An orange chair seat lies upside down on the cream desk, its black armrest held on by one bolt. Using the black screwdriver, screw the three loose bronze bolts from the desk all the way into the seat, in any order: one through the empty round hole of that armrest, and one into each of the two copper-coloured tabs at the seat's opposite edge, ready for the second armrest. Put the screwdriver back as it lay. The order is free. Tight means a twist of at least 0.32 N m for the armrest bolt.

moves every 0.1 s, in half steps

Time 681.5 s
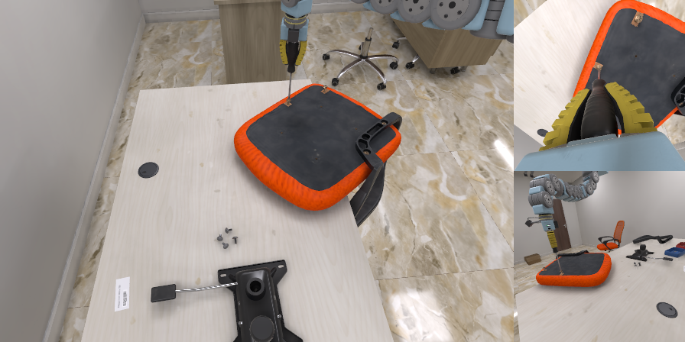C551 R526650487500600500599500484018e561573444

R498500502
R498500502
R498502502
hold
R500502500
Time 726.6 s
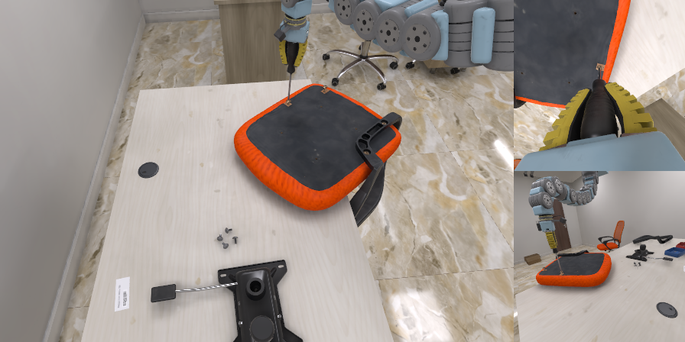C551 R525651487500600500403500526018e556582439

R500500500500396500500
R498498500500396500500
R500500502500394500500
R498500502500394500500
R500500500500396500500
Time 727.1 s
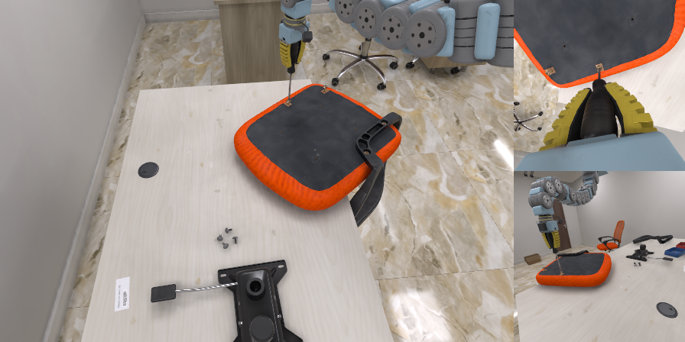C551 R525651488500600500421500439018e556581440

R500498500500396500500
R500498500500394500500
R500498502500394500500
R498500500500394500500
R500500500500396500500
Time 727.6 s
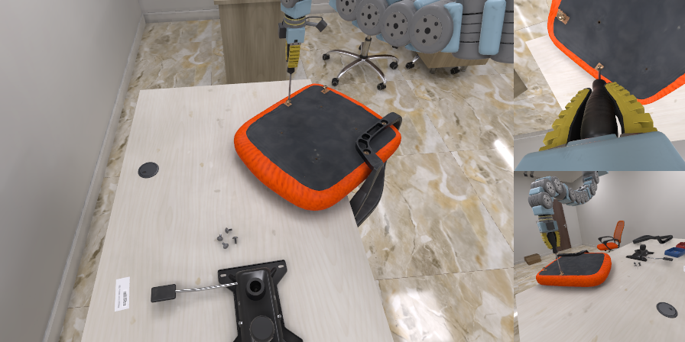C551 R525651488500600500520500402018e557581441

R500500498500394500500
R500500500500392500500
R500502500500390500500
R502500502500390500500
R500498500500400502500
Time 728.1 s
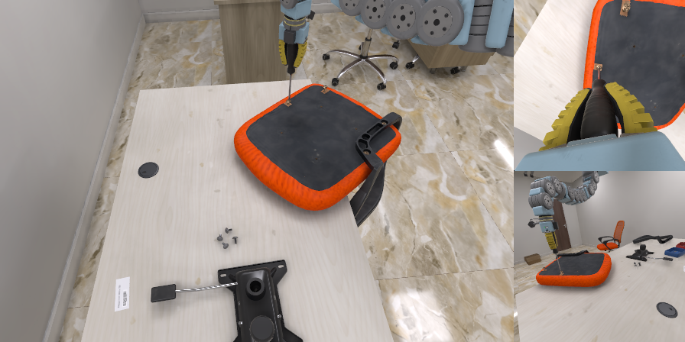C551 R525651487500600500591500459018e558579442

R500498502500442502500
R500500502500482500500
hold
hold
R500500498
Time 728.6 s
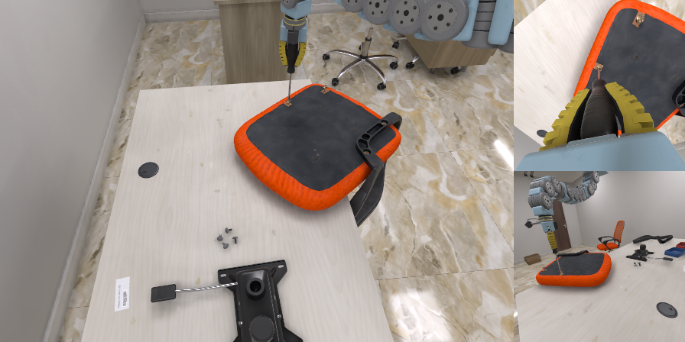C551 R525651488500600500599500484018e559577443

hold
R500500498
hold
R500502498
hold
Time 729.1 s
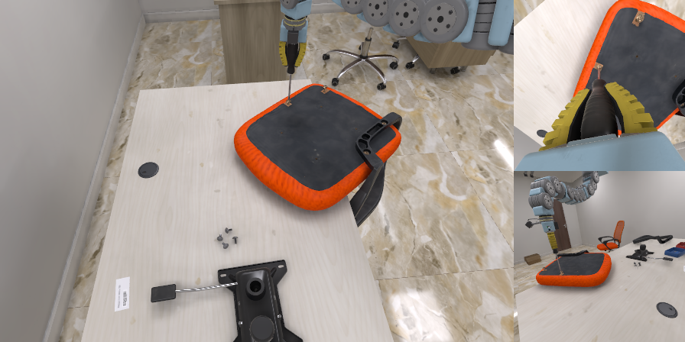C551 R525651487500600500599500484018e559578442

hold
hold
R500500502
hold
R500502502
hold
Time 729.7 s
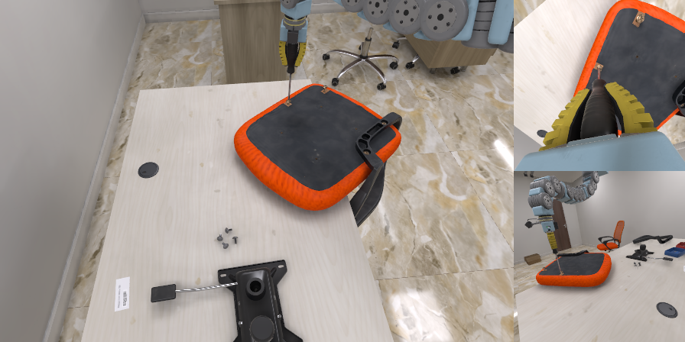C551 R525651488500600500599500484018e559577443

hold
hold
R500502498
R500500496
hold
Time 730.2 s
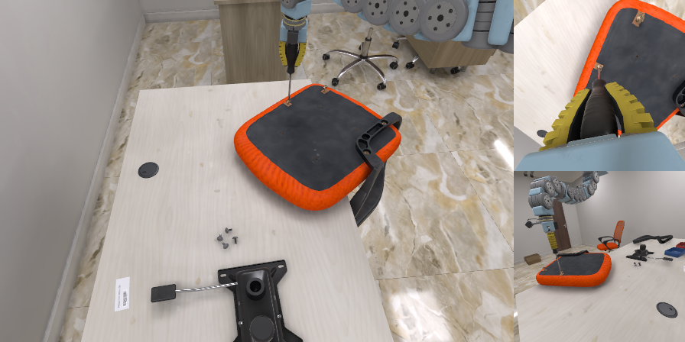C551 R525651487500600500599500484018e559578442

R500502498
hold
hold
hold
R500502500
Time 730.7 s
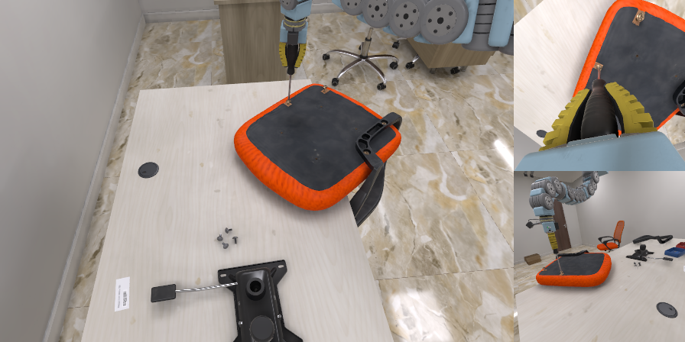C551 R525652487500600500599500484018e559579442

R500506500500508500500
R500504500500546500500
R502504500500586500500
R502504500500606500500
R502504500500608500500
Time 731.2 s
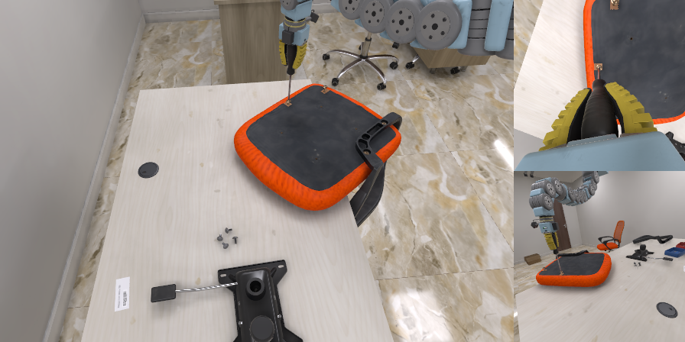C551 R525652487499600500576500435018e558581441

R502504500500584498500
R502504500500554498500
R504504500500540498500
R504504498500538498500
R502504498500538498500
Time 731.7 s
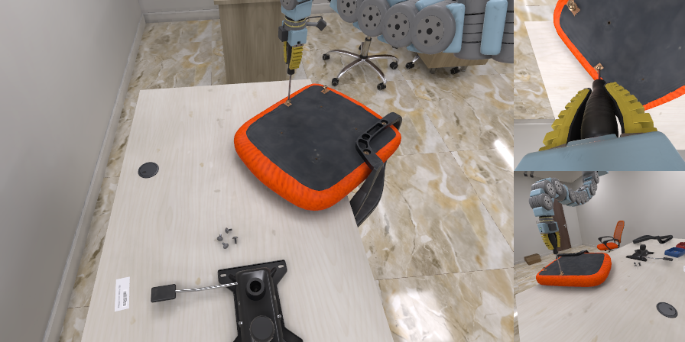C551 R525652487499600500533500405018e558582440

R502504500500536500500
R504504500500552500500
R502504498498582500500
R502504498500588498500
R502504498500566498500
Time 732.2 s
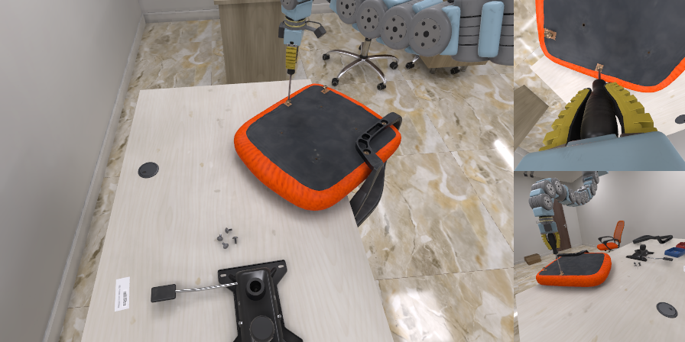C551 R525652487500600500470500405018e557582440

R502504498500546500500
R502504498498536500500
R500504498498536498500
R500504498500536498500
R502504496500542500500
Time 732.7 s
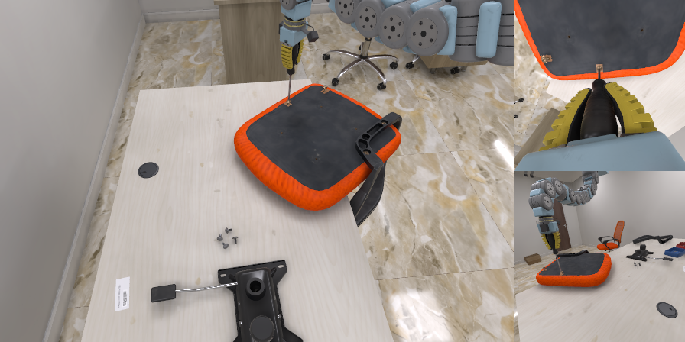C551 R525652487500600500436500423018e557582440

R504504498500570500500
R502504500498596500500
R500504498498608500500
R502504498500610500500
R502504498500608500500
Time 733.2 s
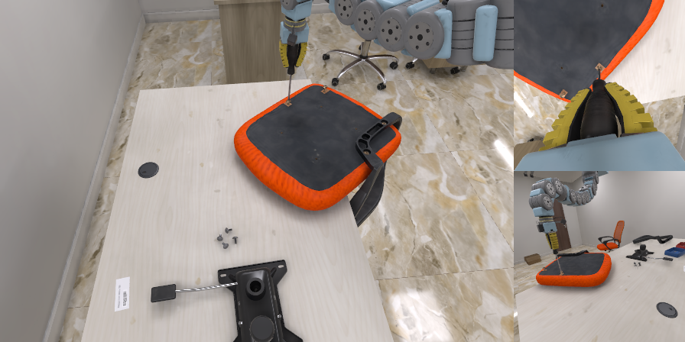C551 R526652487500600500400500500018e556583439

R500504498500608500500
R502504498500610500500
R502504498500610500500e491492495
R502504500498608500500
R500504498500608500500
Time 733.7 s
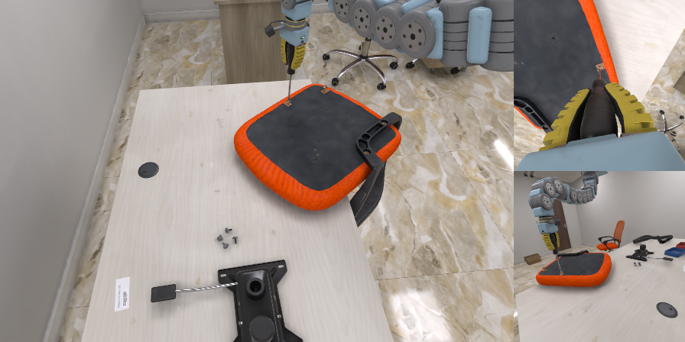C551 R526652488500600499450500587018e555580439

R502502498502590500500
R500502498500560500500
R500504500500542500500
R500502500500538498500
R500502498500538498500
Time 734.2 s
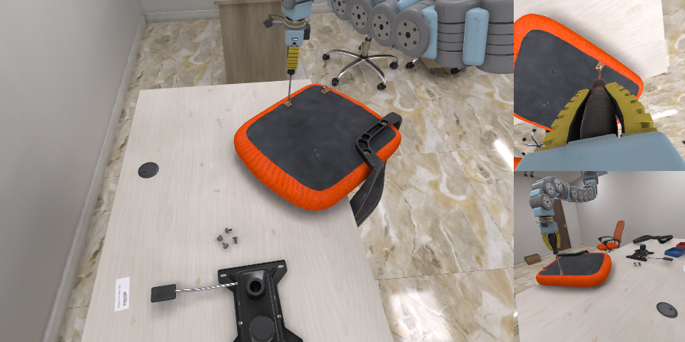C551 R526652487500600500508500600018e553577438

R502504498500536500500
R502504498500528500500
hold
hold
hold
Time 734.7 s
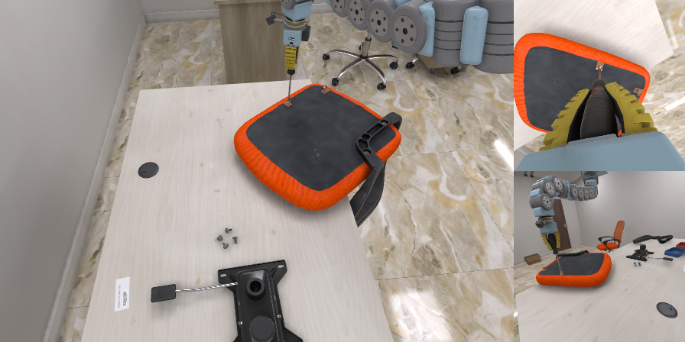C551 R526652487500600500527500596018e552576438

R500498500500486500500
R500494500500476500500
R500492500500482500500
R500492500500486500500
R500496500500450500500
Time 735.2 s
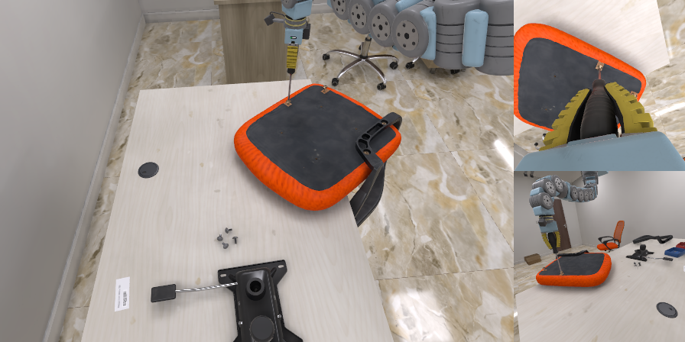C551 R526651487500600500515500599018e553578437

R500498502500410500500
R498500502500394500500
R498498502500390500500
R500500500498388500500
R502502500500390500500
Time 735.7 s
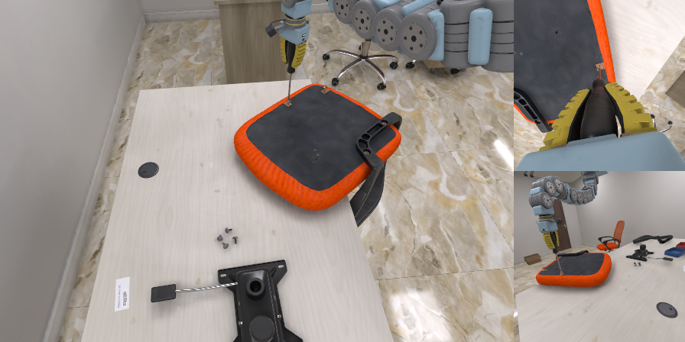C551 R525651487500600500433500574018e555580439

R500500500500392500500
R500500498500394500500
R498498502500394500500
R500500500500396500500
R498500500500396500500
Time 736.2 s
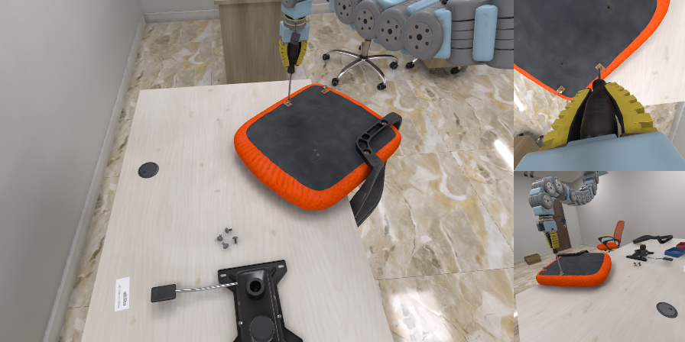C551 R525651487500600500405500470018e556582439

R500500500500394500500
R500498502500394500500
R500500502500394500500
R498500500500394500500
R500498500500396500500
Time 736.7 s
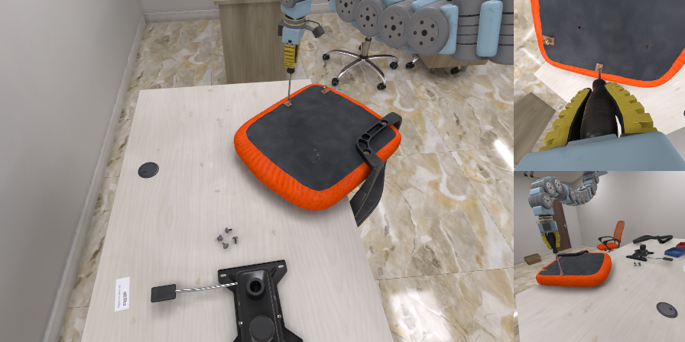C551 R525651487500600500476500403018e557581440

R502498500500396500500
R500500500500394500500
R500502500500394500500
R500500500500392500500
R502500500500390500500
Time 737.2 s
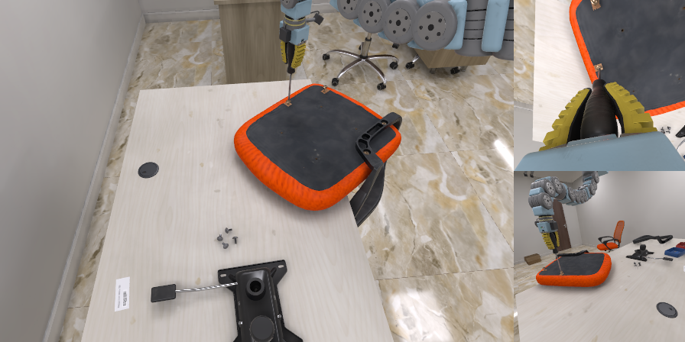C551 R525651487500600500562500422018e558580441

R500500500500388500500
R498498502500410502500
R498498502500456502500
hold
R500500500
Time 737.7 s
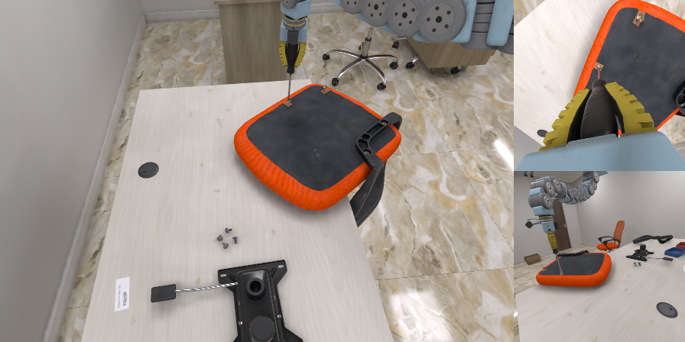C551 R525651487500600500599500484018e559578442

hold
hold
R500500502
hold
R500502502
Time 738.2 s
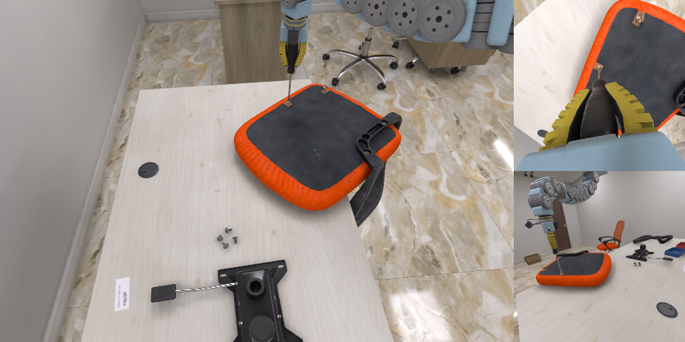C551 R525652488500600500599500484018e559578442

hold
R500500500502498500500
hold
hold
hold
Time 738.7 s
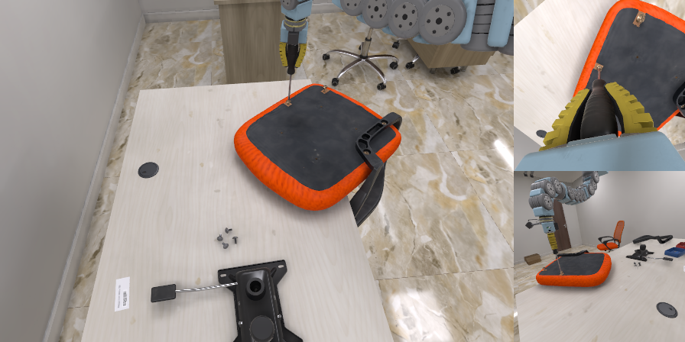C551 R525652487500600500599500485018e559579442

R500498502
hold
hold
R500498502
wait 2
R500502502
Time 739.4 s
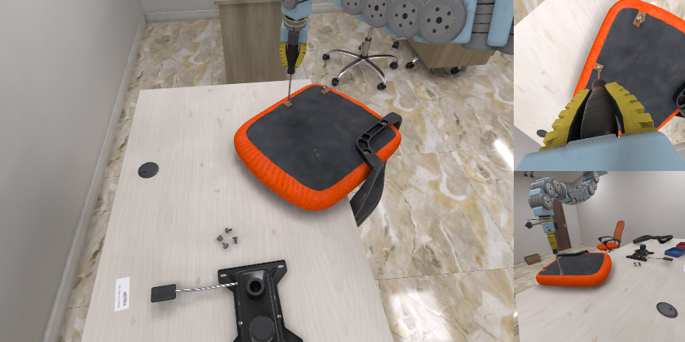C551 R526652488499600500599501485018e559579442

R500506502502508498500
R502504500500546498500
R502504498500588500500
R500504496502606500500
R500504498502606500500
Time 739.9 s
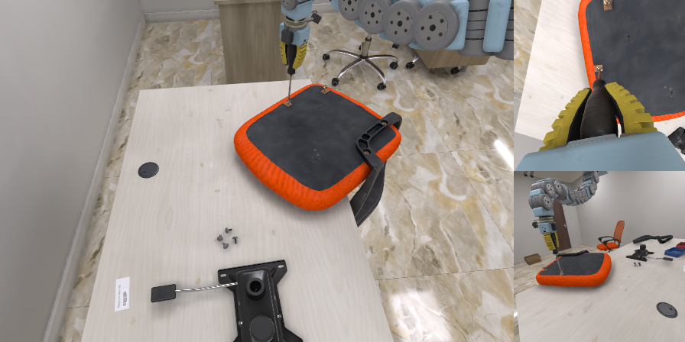C551 R526652488500600501568500427018e558581441

R500504500500584500500
R500504500500554500500
R500504498500540500500
R502504496500538500500
R502504498500536500500
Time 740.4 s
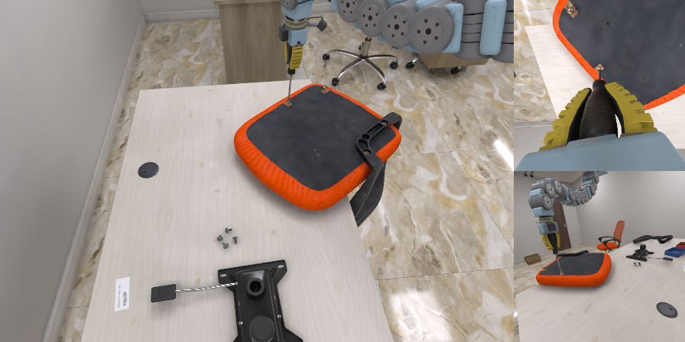C551 R526652488500600500525500403018e558582440

R500504498500536500500
R500504498500552500500
R500504498500582500500
R500504498500588500500
R500502498500564500500
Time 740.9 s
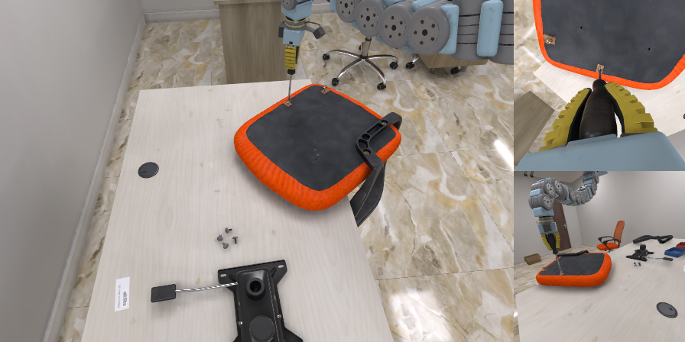C551 R526652488500600500464500407018e557582440

R500502498500542500500
R500502498500538500500
R502502500500536500500
R502504500502536500500
R500504500502544500500
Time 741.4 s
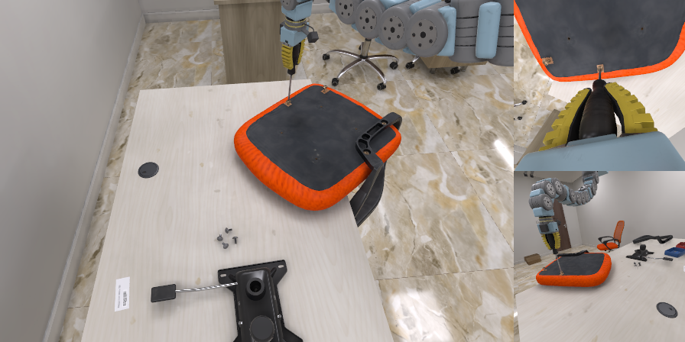C551 R526652488500600500432500426018e557582440

R500502498500570500500
R500502498500596502500
R500502500500606502500
R500504500500608500500
R500502500500608500500
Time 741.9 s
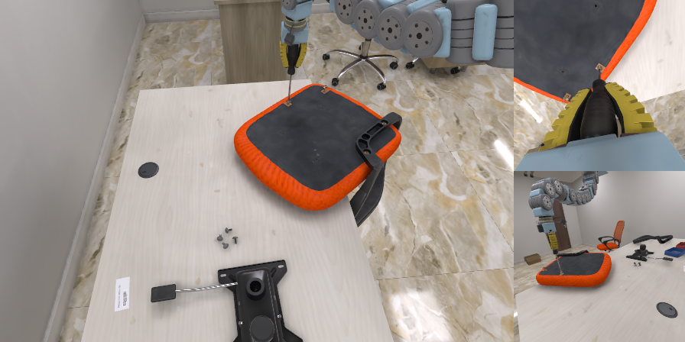C551 R526652488500600500401500511018e556582440

R502502498502608500500
R500504500500608500500
R500502500500608498500e486486498
R502502500500608498500
R500502498502610500500
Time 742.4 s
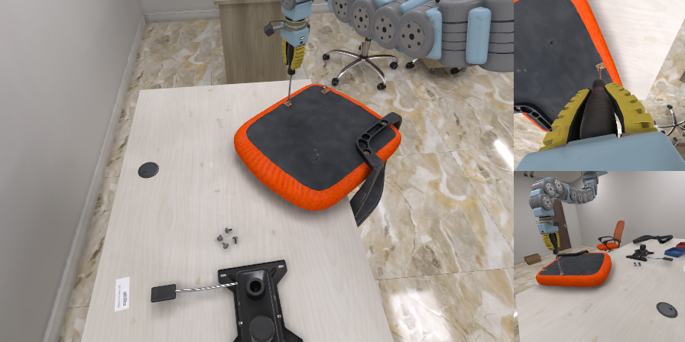C551 R526653487500600500459500591018e555580439

R500502500502610500500
R500502500502612500500e475464493
R500502498500584500500
R500502498502536498500
hold
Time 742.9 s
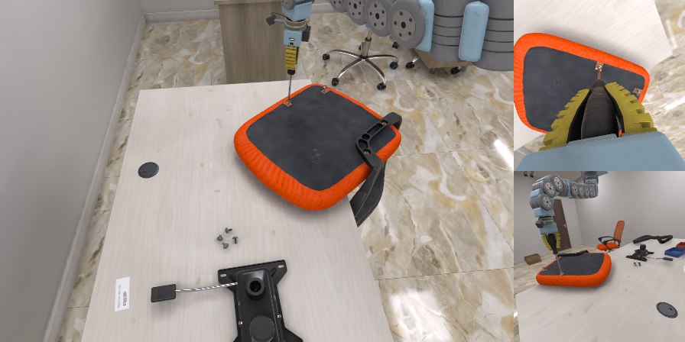C551 R526653487500600501528499596018e551574437

hold
R502502500500498500500
R502498500500486500500
R500494500500476500500
R500492502500482500500
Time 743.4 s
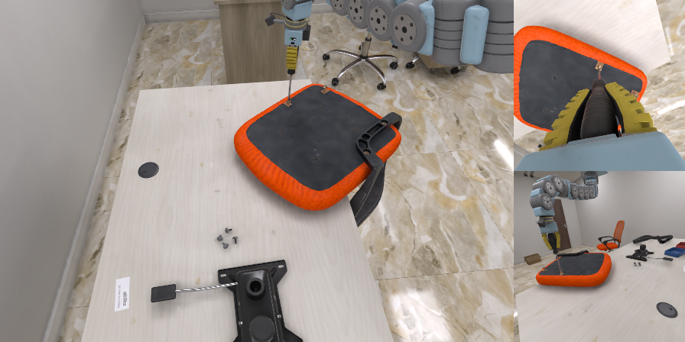C551 R526652487500600501519499598018e551575437

R500494502500486500500
R500496500500450498500
R498498500500410500500
R500500500500392500500
R500500502500390500500
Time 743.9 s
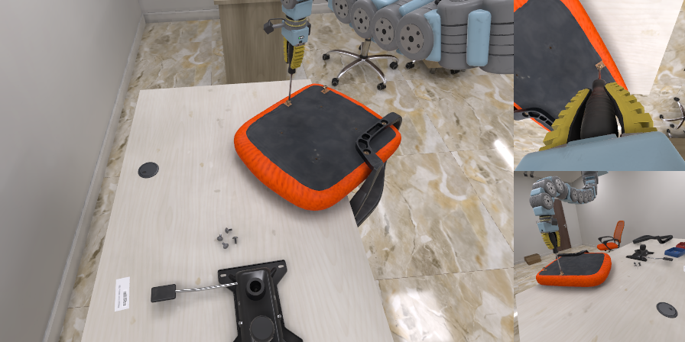C551 R526651487500600501459500591018e554580438

R498498504498390500500
R500500500498390500500
R502500500500392500500
R502502500500394500500
R500500502500394500500
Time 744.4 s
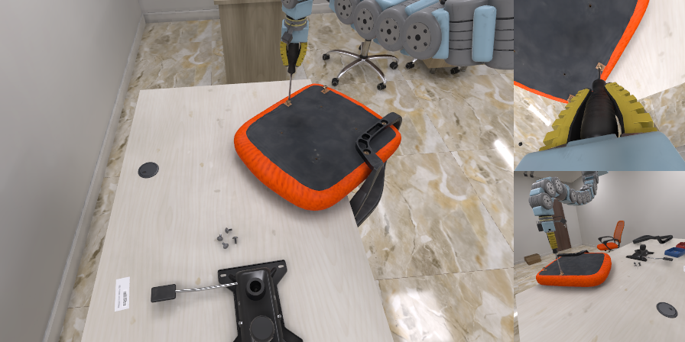C551 R526651488500600500400500500018e556581439

R498498500500394500500
R500500500500396500500
R500500500500396498500
R500498500500394500500
R498498500500394500500
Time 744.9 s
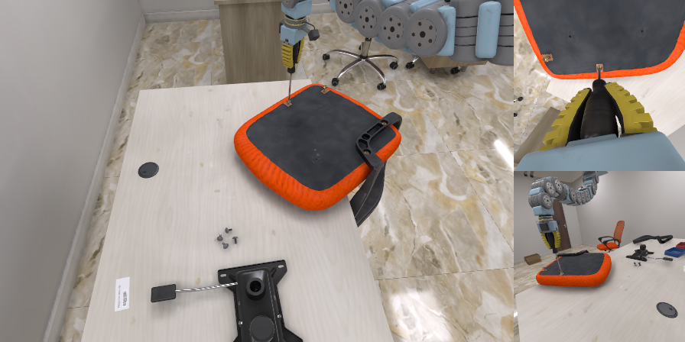C551 R526651488500600500448500415018e557581440

R502500502500396500500
R498500500500394500500
R502500500500394500500
R500500500500396500500
R500500502500394500500
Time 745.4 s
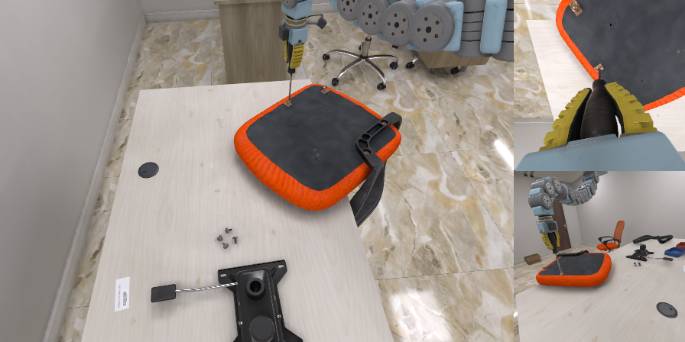C551 R526651488500600500545500411018e558581441

R500500500500392500500
R500500500500390500500
R500500500500390500500
R498498502500410502500e504502502
R498498502500454502500
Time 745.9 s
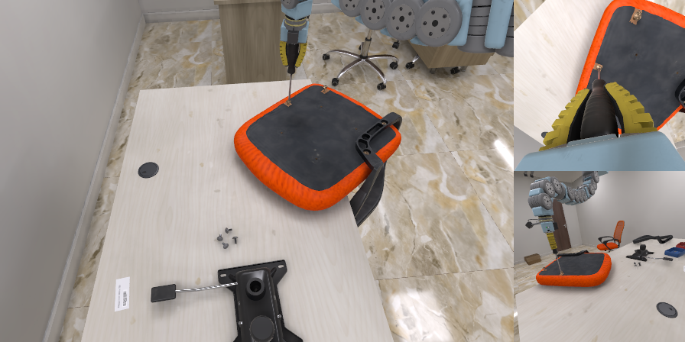C551 R526652488500600499598500479018e559579442

hold
hold
hold
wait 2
R498500498
hold
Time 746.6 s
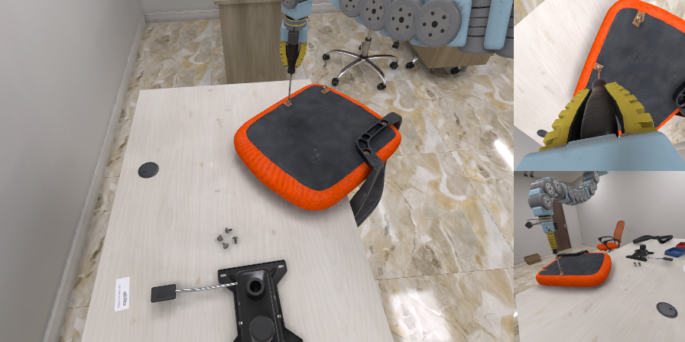C551 R526652488500600500599500484018e559580442

hold
hold
hold
R500500502
hold
R500502500
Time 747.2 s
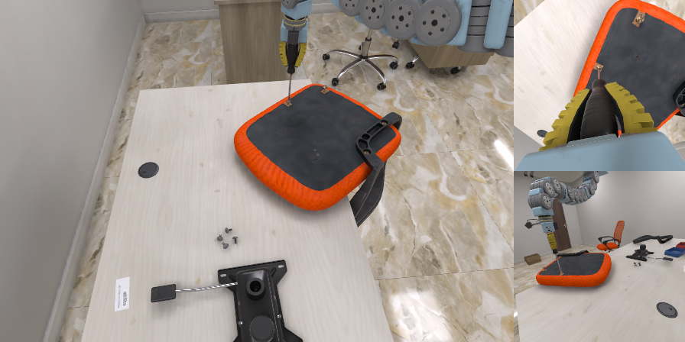C551 R526652488500600499599500484018e558579442

hold
hold
R498502500
R498500498
R498500498
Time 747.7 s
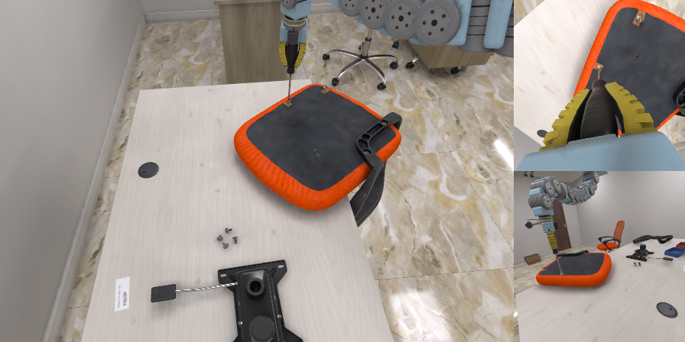C551 R525652487500600500599500484018e558579442

hold
R498502500
hold
hold
R502502500
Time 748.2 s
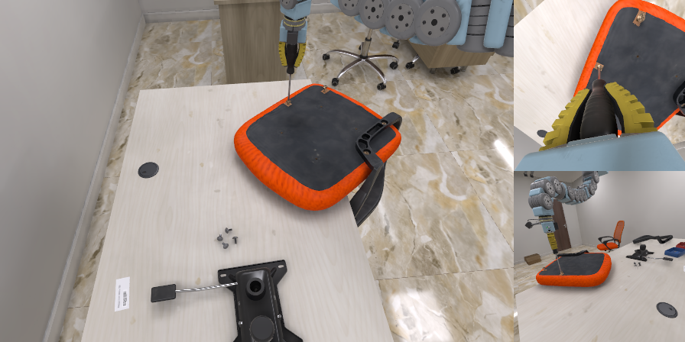C551 R525652488500600500599500484018e558579442

R502500502
R502500502
hold
R500502502502500500500
R500502502
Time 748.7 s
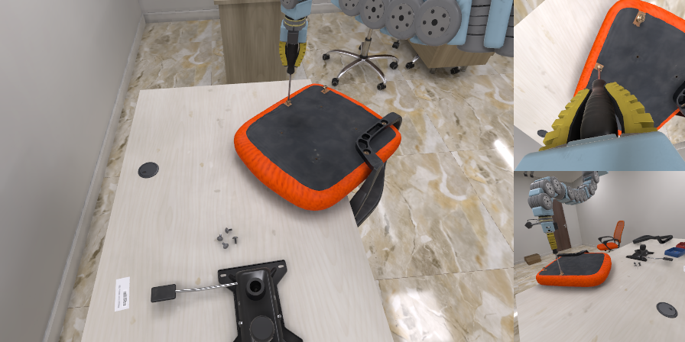C551 R525652488500600500599500484018e558579442

hold
hold
hold
R500502498
R500500498
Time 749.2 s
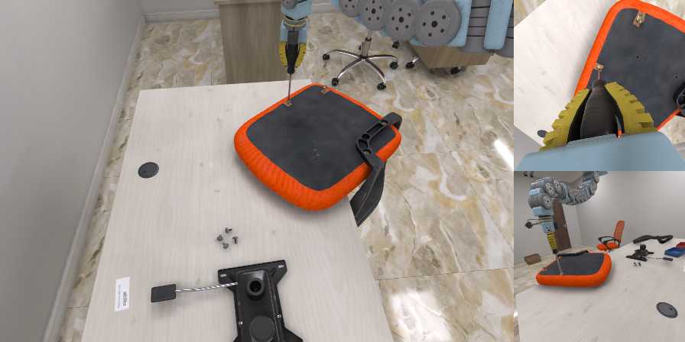C551 R525652488500600500599500484018e558580442

R500500498
R502500498
R502502498
hold
hold
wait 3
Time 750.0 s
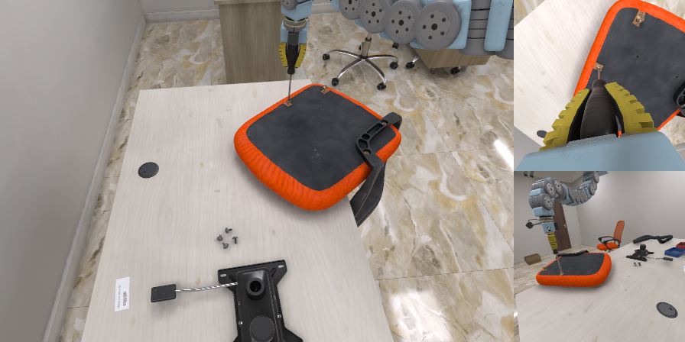C551 R526652487500600500599500484018e558581441

R502500500
hold
hold
hold
R500504500
